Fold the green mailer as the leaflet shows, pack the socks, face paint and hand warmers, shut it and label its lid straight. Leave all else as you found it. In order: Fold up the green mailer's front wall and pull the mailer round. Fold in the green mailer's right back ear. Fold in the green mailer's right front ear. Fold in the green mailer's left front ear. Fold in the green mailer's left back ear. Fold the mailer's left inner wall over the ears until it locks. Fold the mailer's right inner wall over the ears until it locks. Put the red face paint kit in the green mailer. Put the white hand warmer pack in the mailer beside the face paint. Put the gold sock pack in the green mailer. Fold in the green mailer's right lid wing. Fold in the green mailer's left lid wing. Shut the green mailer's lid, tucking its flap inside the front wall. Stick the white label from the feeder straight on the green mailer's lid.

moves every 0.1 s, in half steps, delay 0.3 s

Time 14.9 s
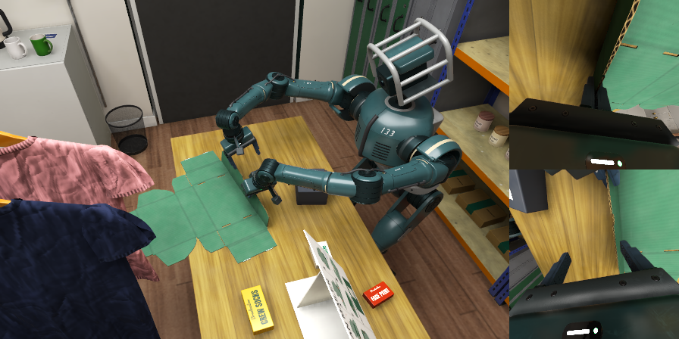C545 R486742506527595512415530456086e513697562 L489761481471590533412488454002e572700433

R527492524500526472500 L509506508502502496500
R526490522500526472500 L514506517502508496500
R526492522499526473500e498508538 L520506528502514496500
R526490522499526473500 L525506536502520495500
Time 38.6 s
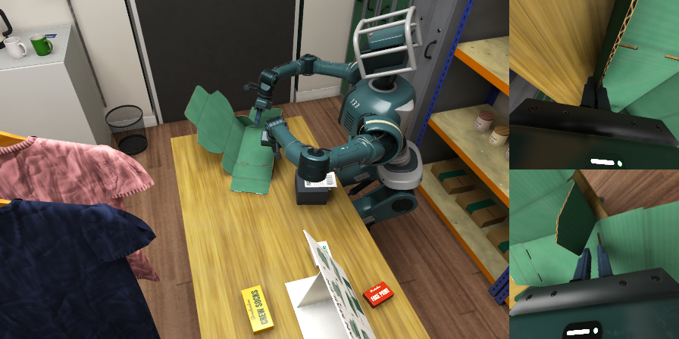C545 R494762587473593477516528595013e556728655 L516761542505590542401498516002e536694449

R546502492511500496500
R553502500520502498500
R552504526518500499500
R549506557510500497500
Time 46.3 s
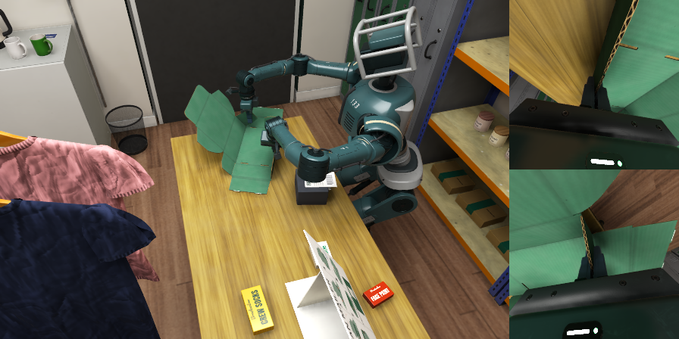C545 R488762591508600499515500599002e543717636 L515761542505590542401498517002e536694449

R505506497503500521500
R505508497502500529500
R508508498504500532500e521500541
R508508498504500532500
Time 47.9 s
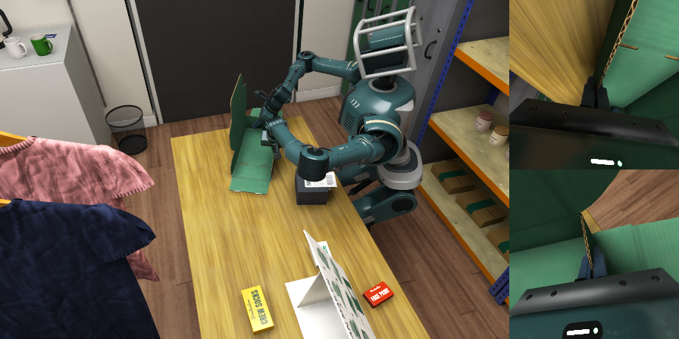C545 R491768590443582509516500599002e554723654 L515761542505591541401498517002e536694450

L501502502503500498511
hold
hold
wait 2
L498496497
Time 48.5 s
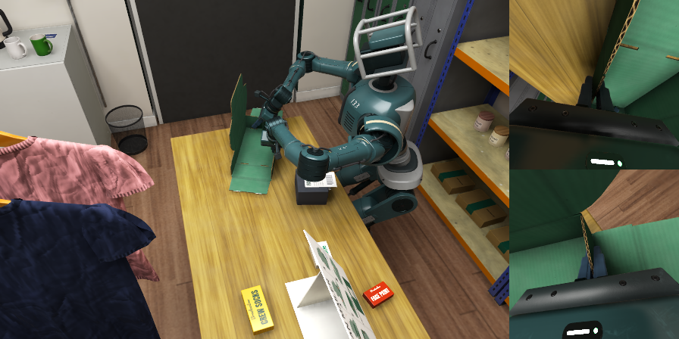C545 R491768590443581509516500599002e554723654 L516761542505591541401498517013e536694450

L498490492
L494474478
L494460462498500501500
L491448440495500503500
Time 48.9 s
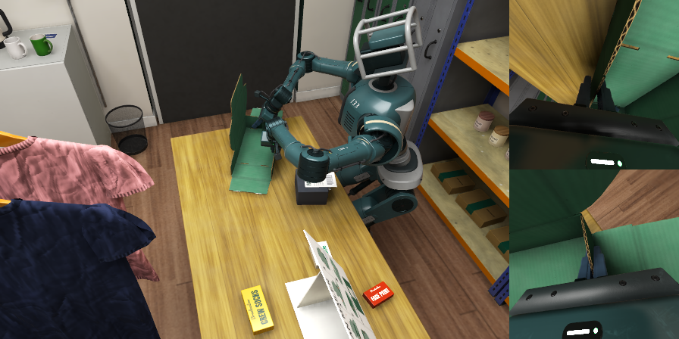C545 R491768590443581509516500599002e554723654 L516761541506590542401498517013e536695449

L492450426491502505500
L502472418486508508500e547496457
L511502418482514513500
L517532428481518515500
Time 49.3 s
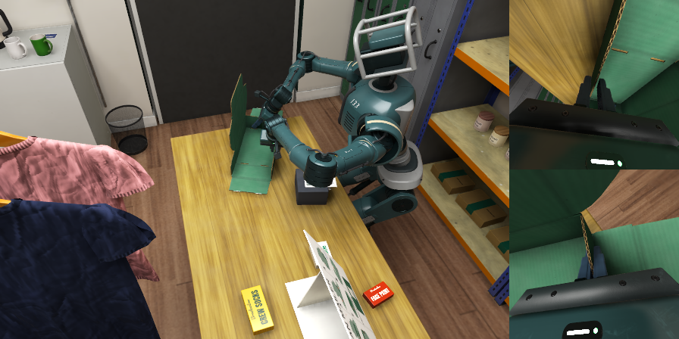C545 R491768590443581509516500599002e554723654 L515753534505591541401497517013e542694443

L519554443483520514500
L506562462485520513500
L488558475485522511500
L472540488489526509500
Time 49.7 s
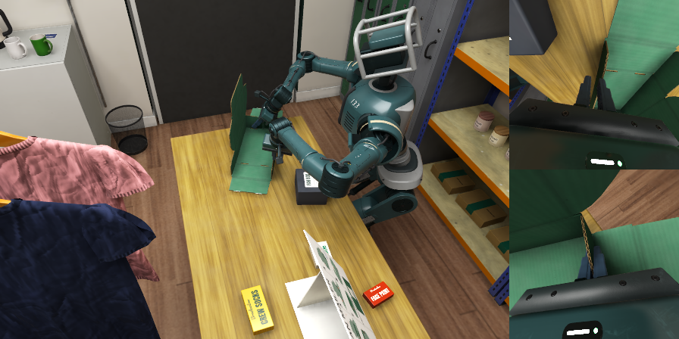C545 R491768590443581509516500599002e554723654 L516752517499595531404491526013e551696434

L465524499492530507500
L462510506494532506500e473488525
L461502508494534506500
L466500513497536506500
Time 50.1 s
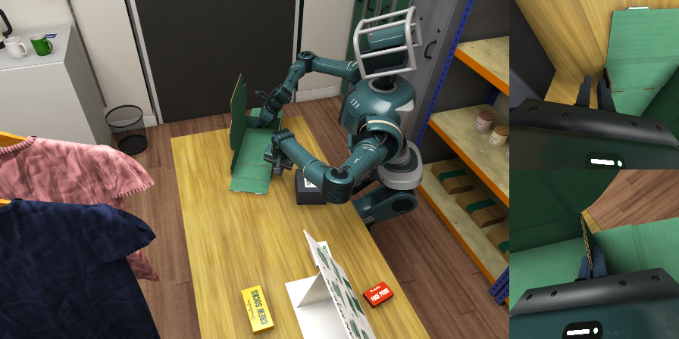C545 R492768590443581509516500599002e554723654 L515763511496598522411486543013e551699433

L470500517497536506500
L474500519496536505500
L475500521496536505500
L477500525496536505500
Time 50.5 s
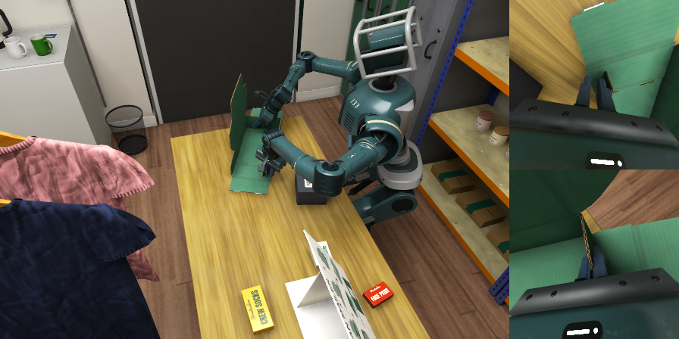C545 R492768590443581509516500599002e553723654 L507765513497598519425485564013e545697438

L481500527496536505500
L485502529496536505500e474490535
L488502532496536505500
L492500534496536505500
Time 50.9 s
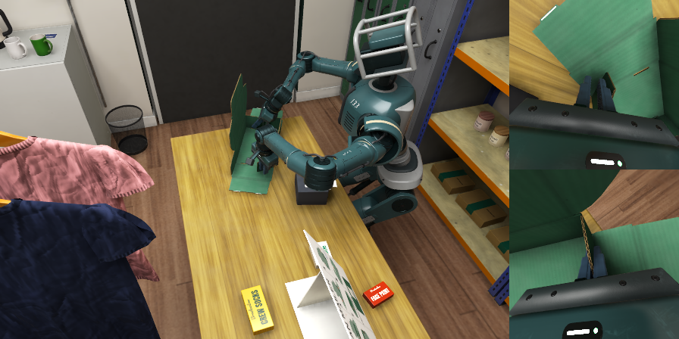C545 R492768590443581509516500599002e554723654 L502765517498599517446485582013e540697444

L496500534496536505500
L501500534497536502500
L504500532497536502500
L509500532497536502500
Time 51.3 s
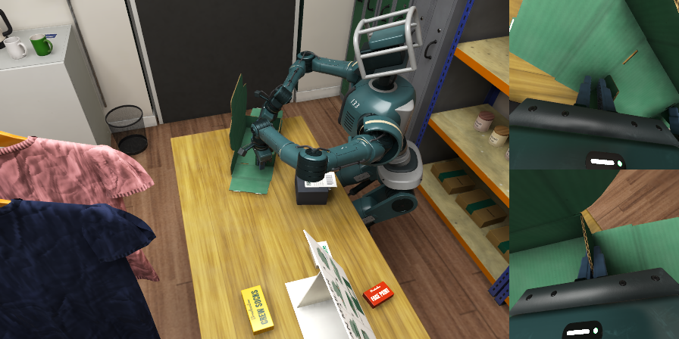C545 R492768590443581509516500599002e554723654 L499765524499599514470486594013e534695451

L514500533498534504500
L523502533497528502500
L531502531498522501500
L535500526497516499500e495488519
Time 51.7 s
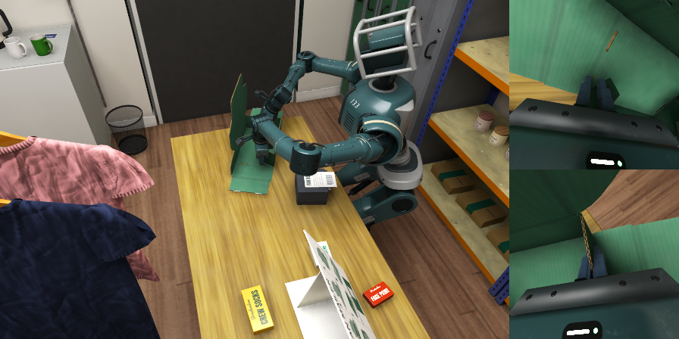C545 R492768590443581509516500599002e553723654 L500764530500599511497489599013e530695458

L535500521497508499500
L528500516500504500500
L515500510500502500500
hold
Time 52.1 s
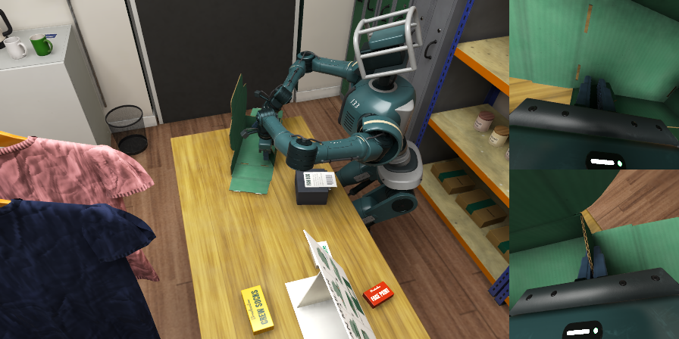C545 R492768589443581509516500599002e554723654 L506765537501600509514491599013e528694462

L500500500
L489500493502496499500
L475500484502490499500
L458502466503480501500
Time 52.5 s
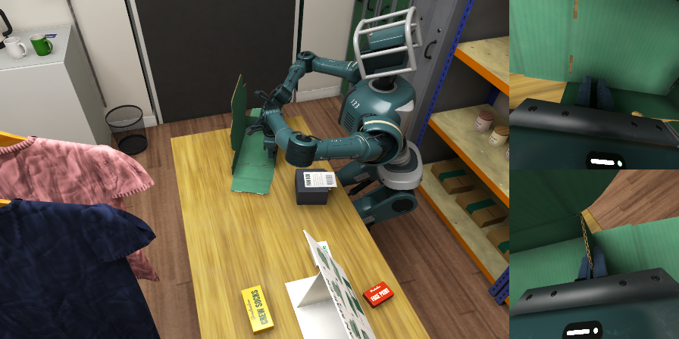C545 R492768589443582509515500599002e553723654 L510765539501600508516492598013e528693464

L450502448504474500500
L454500434509470500500
L465498430512468498500
L472498435519470496500e541514435
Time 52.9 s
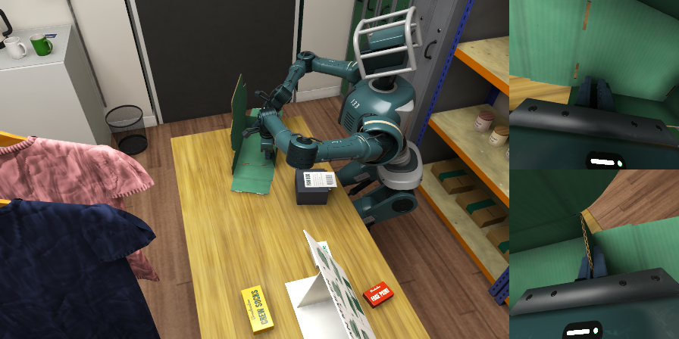C545 R492768589443581509515500599002e553723654 L505765535501600510509490599013e529694461

L476496445523472496500
L474492455525474495500
L472492459524474493500
L468496460525476491500
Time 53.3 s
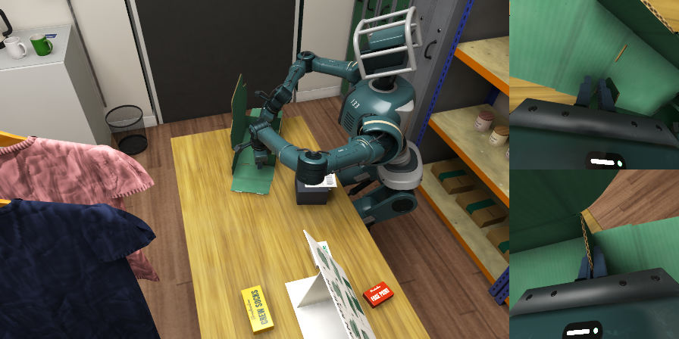C545 R492768589443581509515500599002e553723654 L497764522499598520486481597013e536697448

L465500462524476489500
L460500463523474487500
L457502465519474485500
L452504468518474483500
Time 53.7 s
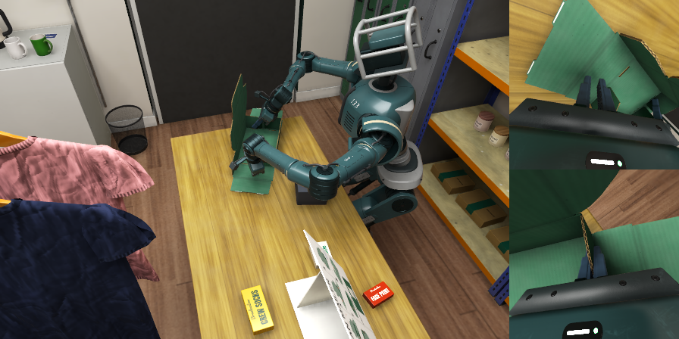C545 R492768589443581509516500599002e553723654 L492763513499593537467465588013e543702439

L453502474516476484500
L471502485510484490500
L488502495
hold
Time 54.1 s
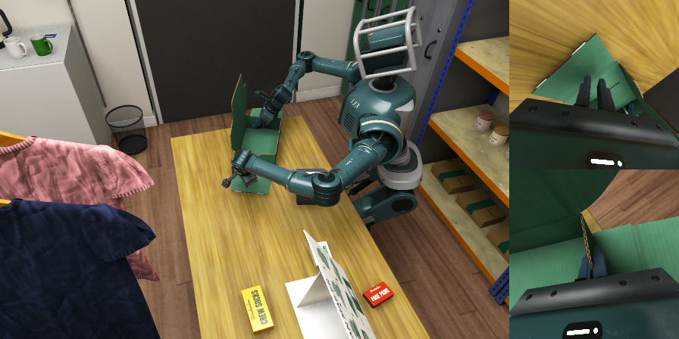C545 R492768589443581509516500599002e553723654 L482763505500586551447457573013e545707437

L500500500500500500500
L496502500502498499500
L468504500507490492500
L437506503509480483500
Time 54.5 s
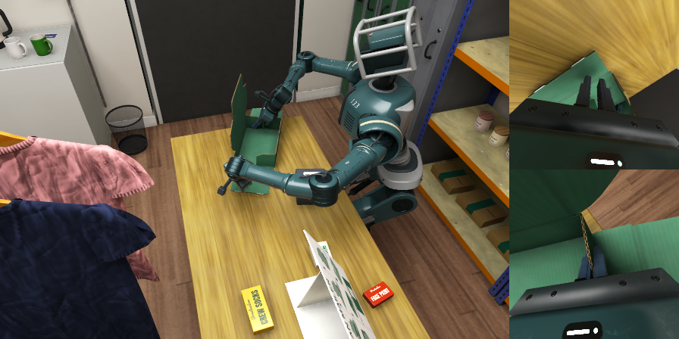C545 R492768589443581509516500599002e553723654 L478763503501584555440456567013e543708438

L426506519510476481500e444508559
L433508536506480483500e445508568
L459508553504490491500e458506556
L487508562502498496500e477500536
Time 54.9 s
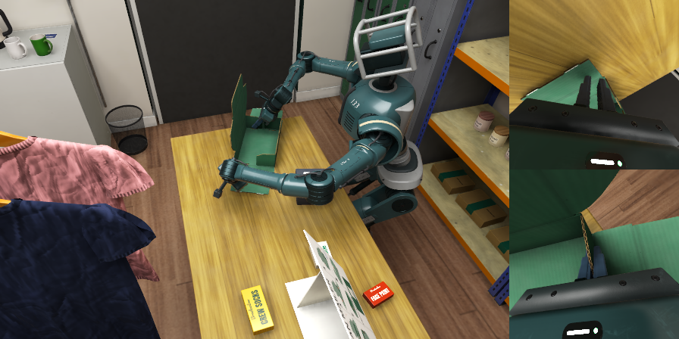C545 R492768589443581509516500599002e553723654 L472763503502581558433458561013e539709442

L517504555501506506500e501492502
L540502537500512516500e517490474
Re500502500 L549498518497518523500e533494453
L552498507496522525500e537496451
